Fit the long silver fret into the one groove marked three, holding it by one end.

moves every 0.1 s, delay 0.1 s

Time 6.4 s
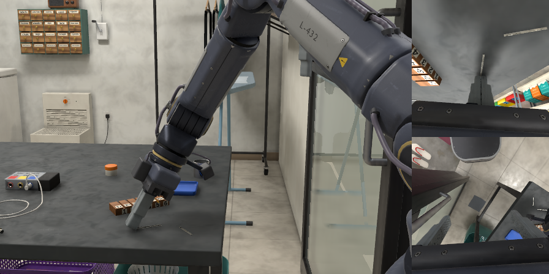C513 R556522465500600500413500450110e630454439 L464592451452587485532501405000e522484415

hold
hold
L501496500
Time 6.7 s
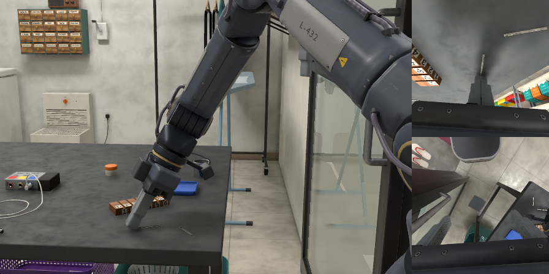C513 R556522465500600500413500450110e630454439 L464592451452587485532501405000e522484415

L500492501500501500500
L500488504500505500500e497495493
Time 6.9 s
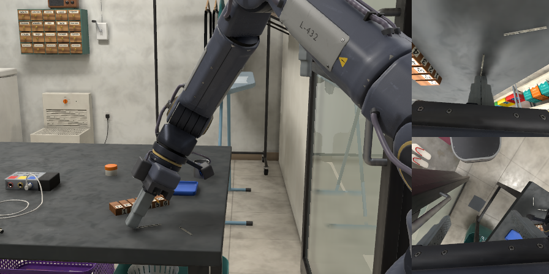C513 R556522465500600500413500450110e630454439 L463590452452587485531501405000e522483414

L499485508500511500500
L498484513500519500500
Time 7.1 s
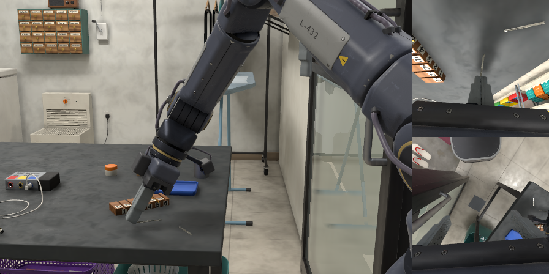C513 R557522465500600500413500450110e630454439 L463588453452587487527500404000e521483413

L497485519500525500500
L497487522500527500500
